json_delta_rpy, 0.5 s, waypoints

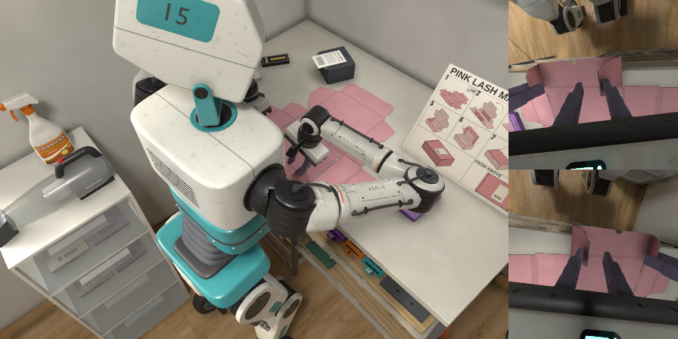R 320 -4 75, 1 27 -96, 4 96 27, 40. L 325 149 76, -1 -29 -96, 3 96 -29, 40. Base. Camera -260 -551 1081, 37 50 -78, 72 -69 -9

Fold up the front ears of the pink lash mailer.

{"right": {"position": {"x": -0.3, "y": 12.9, "z": -33.3}, "rotation": {"roll": 14.0, "pitch": -0.6, "yaw": -0.2}}, "left": {"position": {"x": -1.1, "y": -14.1, "z": -31.4}, "rotation": {"roll": -13.2, "pitch": 0.0, "yaw": -0.1}}}
